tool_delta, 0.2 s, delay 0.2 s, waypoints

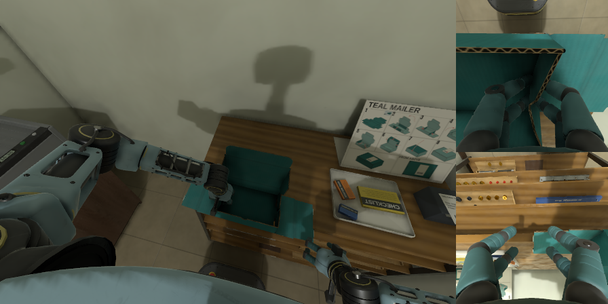R 302 647 95, 14 85 51, -96 0 26, 46, tips 19 -31 131, 19 31 131, -19 31 131, -19 -31 131. L -21 665 281, 6 99 16, -96 1 27, 0, tips 18 8 130, 19 -5 130, -19 -6 130, -19 8 130. Base. Camera 1545, 0 79 61, 100 0 0

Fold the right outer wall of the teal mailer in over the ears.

R546478532500485500501t500500500i500500500m500501500r500501500 L502500510500501500500t501490496i500514493m500515493r500485493 B500500500
